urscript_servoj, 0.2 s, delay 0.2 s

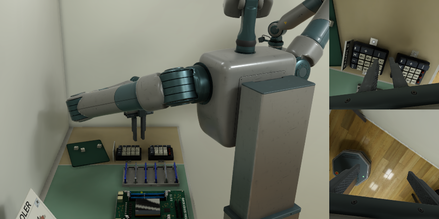R joints -7 134 -12 129 -61 50 -153, 394 -456 322, 0 0 -100, 0 -100 0, 128. L joints 65 35 -79 105 69 -91 68, 566 154 83, 0 0 -100, 0 -100 0, 28. Torso joints 824. Base. Camera -914 805 889, 82 -43 -38, -46 -89 2
servoj([-0.1221, 2.3395, -0.2033, 2.2576, -1.0711, 0.8725, -2.6733]) # right
rq_move(0) # right
servoj([1.1261, 0.6028, -1.3752, 1.8287, 1.2027, -1.5968, 1.1891]) # left
rq_move(199) # left
set_torso([0.824])
set_base([0.000, 0.000, 0.0000])

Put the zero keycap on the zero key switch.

servoj([-0.1227, 2.3396, -0.2038, 2.2583, -1.0721, 0.8718, -2.6725]) # right
servoj([1.1300, 0.7169, -1.3058, 1.6391, 1.2384, -1.5522, 1.2638]) # left
